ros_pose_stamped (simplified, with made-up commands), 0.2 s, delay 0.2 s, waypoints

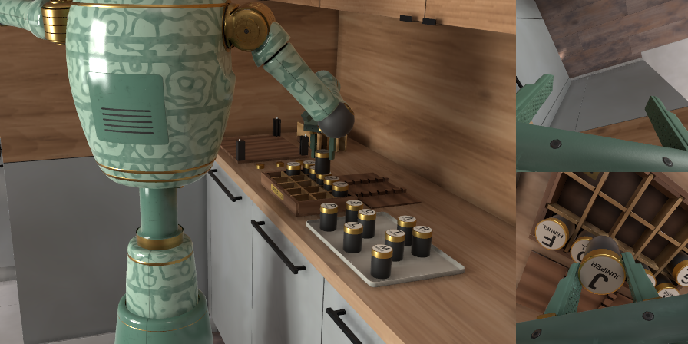R 360 -391 145, -1 -2 -100, 28 96 -2, 47. L 426 369 363, 0 0 -100, 0 100 0, 110. Base. Camera -1503 -577 674, 93 19 -30, 21 -98 1
right_pose: {position: {x: 0.3604, y: -0.3913, z: 0.1452}, orientation: {x: -0.140, y: -0.990, z: 0.009, w: 0.004}}
right_gripper: {position: 0.0467}
left_pose: {position: {x: 0.4256, y: 0.3690, z: 0.3635}, orientation: {x: 0.000, y: 1.000, z: 0.001, w: 0.000}}
left_gripper: {position: 0.1100}
base: {forward: 0.0000, left: 0.0000, turn_left: 0.000}

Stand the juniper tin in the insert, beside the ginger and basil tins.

right_pose: {position: {x: 0.4216, y: -0.3240, z: 0.1432}, orientation: {x: -0.131, y: -0.991, z: 0.008, w: 0.000}}
right_gripper: {position: 0.0407}
left_pose: {position: {x: 0.4247, y: 0.3692, z: 0.3639}, orientation: {x: -0.001, y: 1.000, z: 0.000, w: 0.000}}
base: {forward: 0.0004, left: 0.0002, turn_left: 0.000}
